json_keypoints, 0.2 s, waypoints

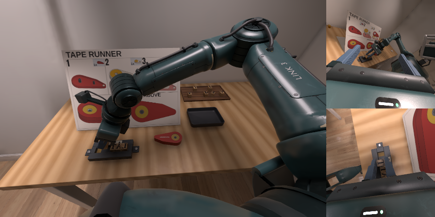R 375 79 66, 12 50 -86, 97 -25 -2, 23. L 289 355 328, 40 -91 -11, -80 -41 44, 110. Base. Head -19 42. Camera 108 -28 394, 70 -25 -67, -33 -94 0
{"right": {"points": [360.4, 19.1, 168.6, 353.8, 84.7, 66.0, 395.4, 73.7, 65.3]}, "left": {"points": [240.4, 463.9, 341.5, 236.4, 328.3, 356.5, 340.8, 381.3, 299.9]}, "base": [0.0, 0.0, 0.000], "head": [-0.338, 0.728]}

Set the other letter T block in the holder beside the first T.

{"right": {"points": [360.1, 18.2, 166.6, 357.2, 82.7, 63.9, 391.4, 73.7, 63.4]}, "left": {"points": [240.4, 463.9, 341.5, 236.4, 328.4, 356.6, 340.8, 381.3, 300.0]}, "base": [0.0, 0.1, 0.000]}
